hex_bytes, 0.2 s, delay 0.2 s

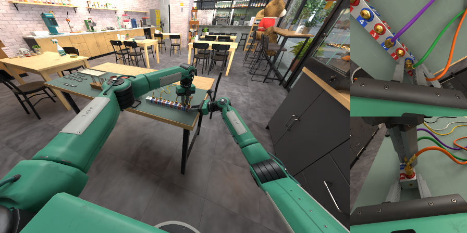R 100 454 624, -85 38 35, 38 0 92, 35. L 63 424 646, 0 100 0, 94 0 33, 19. Camera 474, 0 64 77, 100 0 0

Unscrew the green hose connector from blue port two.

7FF8007FF800800800C727F47FF7FD8017FC872BA1
